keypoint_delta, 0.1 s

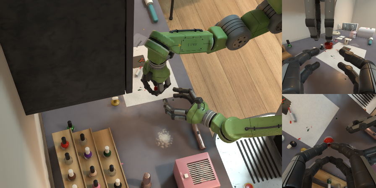R 88 1419 946, 0 100 0, 79 0 -62, 5, tips 18 -10 146, 18 11 147, -18 5 145, -18 -5 145. L 150 1455 924, -78 17 60, 61 0 79, 44, tips 18 30 147, 18 -30 146, -18 -30 147, -18 30 147. Camera 2319, 2 84 54, 100 -3 0

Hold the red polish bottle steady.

R500499500503500497495500503t500513493i500478489m500483491r500517491 L487502509497501496502501503t500500500i500500500m500500500r500500500
